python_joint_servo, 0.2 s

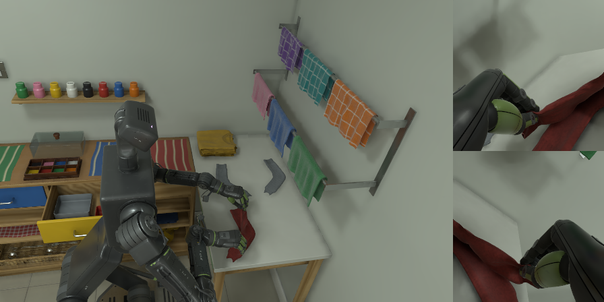R joints 40 34 -87 122 -31 -94 91, 443 -96 230, 57 -7 -82, 81 -10 58, 0, tips 12 38 125, 17 51 125, 4 50 127, -12 47 122, -28 49 109. L joints 8 29 -26 112 17 -34 13, 513 111 230, 51 -25 -82, -74 37 -57, 0, tips 14 -41 125, 22 -51 126, 3 -51 126, -13 -47 122, -27 -49 109. Torso joints 427. Base. Camera 68 -898 1383, 25 76 -60, 97 -24 10
right.servo_j([0.695, 0.590, -1.524, 2.134, -0.542, -1.640, 1.588])
right.gripper.move(0.000)
right.move_thumb(0.012, 0.038, 0.125)
right.move_index(0.017, 0.051, 0.125)
right.move_middle(0.004, 0.050, 0.127)
right.move_ring(-0.012, 0.047, 0.122)
right.move_little(-0.028, 0.049, 0.109)
left.servo_j([0.143, 0.502, -0.460, 1.956, 0.305, -0.586, 0.229])
left.gripper.move(0.000)
left.move_thumb(0.014, -0.041, 0.125)
left.move_index(0.022, -0.051, 0.126)
left.move_middle(0.003, -0.051, 0.126)
left.move_ring(-0.013, -0.047, 0.122)
left.move_little(-0.027, -0.049, 0.109)
torso.move(0.427)
base.move(0.000, 0.000, 0.000)

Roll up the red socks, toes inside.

right.servo_j([0.692, 0.590, -1.525, 2.134, -0.546, -1.641, 1.590])
right.move_thumb(0.018, 0.063, 0.115)
right.move_index(0.020, 0.036, 0.120)
right.move_middle(0.005, 0.041, 0.122)
right.move_ring(-0.012, 0.048, 0.122)
left.servo_j([0.138, 0.505, -0.459, 1.957, 0.304, -0.582, 0.229])
left.move_thumb(0.018, -0.064, 0.115)
left.move_index(0.020, -0.037, 0.121)
left.move_middle(0.004, -0.044, 0.123)
